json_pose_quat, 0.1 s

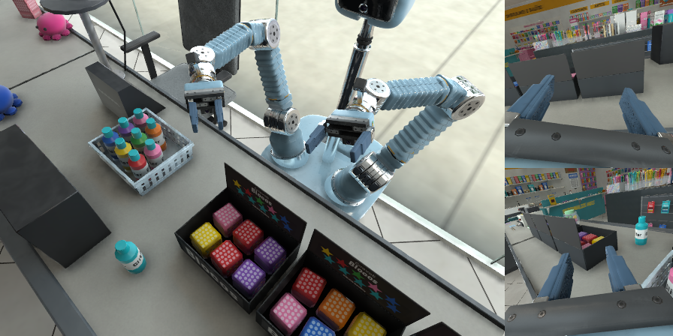R 516 -98 1061, 63 77 -5, 77 -63 0, 48. L 393 160 1061, 99 11 2, 11 -93 -36, 94. Camera 833 324 1561, -46 -41 -79, -67 75 0
{"right": {"position": [0.516, -0.098, 1.061], "rotation": [0.295, -0.655, -0.309, -0.623], "gripper": 0.048}, "left": {"position": [0.393, 0.160, 1.061], "rotation": [0.169, -0.693, 0.092, -0.695], "gripper": 0.094}}

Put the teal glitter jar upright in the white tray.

{"right": {"position": [0.569, -0.085, 1.061], "rotation": [0.237, -0.675, -0.247, -0.654]}, "left": {"position": [0.384, 0.220, 1.062], "rotation": [0.194, -0.691, 0.086, -0.692]}}
